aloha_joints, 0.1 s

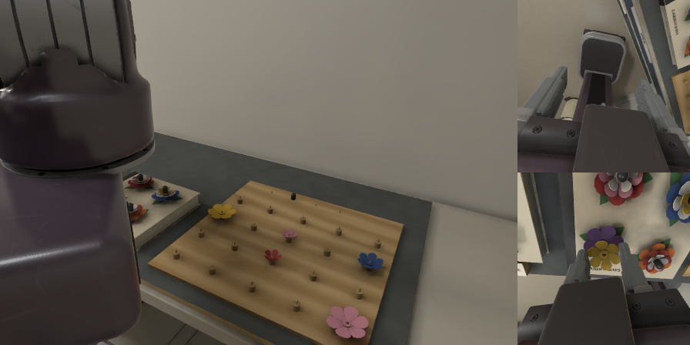R joints 0 46 29 83 0 22 35, 469 -186 99, -1 0 -100, -57 -82 1, 41. L joints -29 23 3 124 0 30 29, 350 29 276, 0 0 -100, 0 -100 0, 94. Torso joints 840. Base. Camera -285 -218 469, 82 -36 -44, -39 -92 4
[-0.506, 0.404, 0.045, 2.166, -0.003, 0.526, 0.508, 1.00, -0.008, 0.798, 0.508, 1.455, -0.001, 0.388, 0.616, 0.44, 0.840, 0.000, 0.000, 0.000]

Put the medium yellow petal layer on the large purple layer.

[-0.506, 0.404, 0.045, 2.166, -0.003, 0.526, 0.508, 1.00, -0.010, 0.813, 0.509, 1.444, -0.001, 0.382, 0.618, 0.44, 0.840, 0.000, 0.000, 0.000]
